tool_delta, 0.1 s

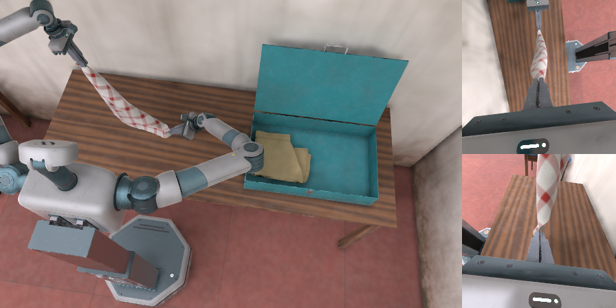R -289 1564 859, -73 67 15, 21 0 98, 2. L -593 1137 940, 18 98 -3, -14 0 -99, 4. Base. Camera 2601, 1 91 42, 100 -1 0

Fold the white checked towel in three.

R503519467499495499499 L478487510500502499503 B500500500
